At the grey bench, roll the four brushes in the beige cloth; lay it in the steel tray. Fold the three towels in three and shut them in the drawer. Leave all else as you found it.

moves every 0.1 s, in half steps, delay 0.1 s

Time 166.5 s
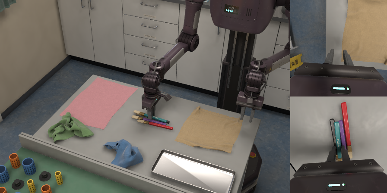C538 R501803592500600500455500411016e550741668 L610792572495599490409500542030e677739638

R501498502500500500496
hold
R501498502500500500496
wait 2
R503478501
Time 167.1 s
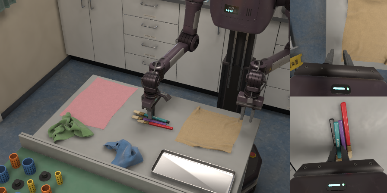C538 R501803592500600500454500411015e550741668 L610792572495599490409500542030e677739638

R505460502
R505462502
R511472499499500498500
R526480490
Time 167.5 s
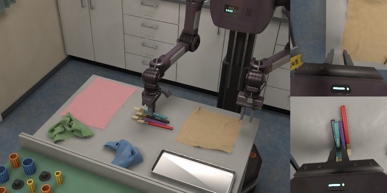C538 R501798592500600500454500411015e551741667 L610792572496599490409500542030e677739638

R545488482500498500500
R567492472
R584492465
R595492461
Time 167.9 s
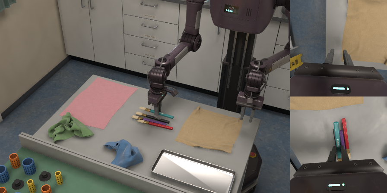C538 R511794588500600500455500411015e553741667 L610792572496599490409500542030e677739638

R600494458500498500500
R597496457
R592498460499498498500
R592500460
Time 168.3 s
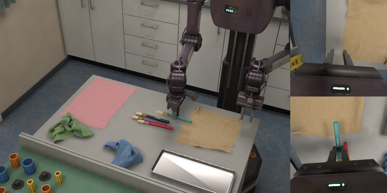C538 R532793579499600500456500410015e554741666 L610792572495599490409500542030e677739638

R596502458
R597506460
R594506459500498500500
R581510464
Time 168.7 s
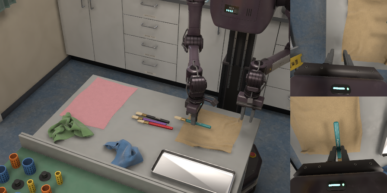C538 R552794569500600500456500410015e556740660 L610792572495599490409500542030e677739638

R565512473497498499500
R541514487
R519514494
R506518499
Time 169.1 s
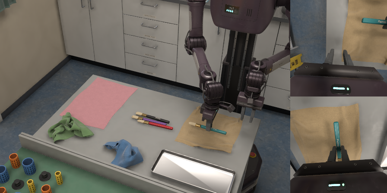C538 R567797563500600500457499409015e557739653 L610792571495599490409500542030e677739638

R503524501
R503528501
R503526501
R501516502
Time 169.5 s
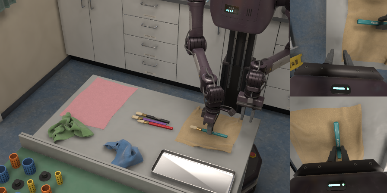C538 R568802562500600499458500409015e557738652 L610792572495599490409500542030e677739638

hold
hold
hold
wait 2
R497498504
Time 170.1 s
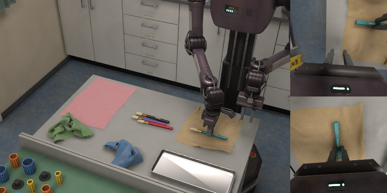C538 R568804562500600499458499409015e557738652 L610792572495599490409500542030e677739638

hold
hold
hold
R498502501
R498504501503500501500
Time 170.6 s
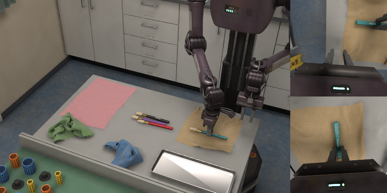C538 R568804562500600499458499409015e557738652 L610792572495599490409500542030e677739638

hold
R501500502
hold
hold
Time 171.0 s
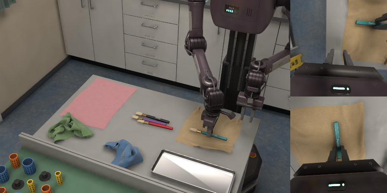C538 R568805562500600501458500409015e557738651 L610792572495599490409500542030e677739638

R499498503500500500511
hold
hold
hold
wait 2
